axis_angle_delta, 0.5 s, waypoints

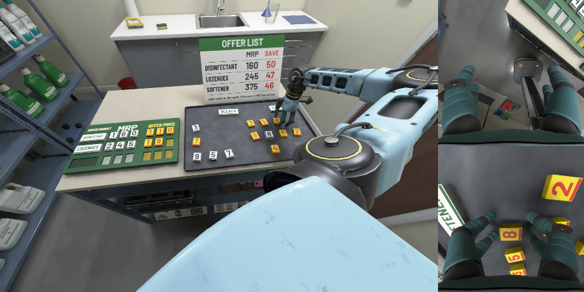R 309 -611 25, 0 1 -100, -76 65 1, 46, tips 19 -31 131, 19 31 131, -19 31 131, -19 -31 131. L 472 271 277, 0 0 -100, 0 -100 0, 112, tips 19 66 131, 19 -66 131, -19 -66 131, -19 66 131. Base. Head -40 54. Camera 109 -48 528, 45 -37 -81, -64 -77 0

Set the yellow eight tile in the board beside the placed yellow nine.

right position: 0.1 0.0 0.0; rotation: -0.73 -0.68 0.06 0.1; gripper: 2.5; thumb: 0.0 1.1 -0.2; index: 0.0 -1.4 -0.3; middle: 0.0 -1.5 -0.3; ring: 0.0 1.5 -0.3
left position: 0.0 0.1 0.0; rotation: -0.67 -0.74 0.07 0.1
base: 0.0 0.0 0.0
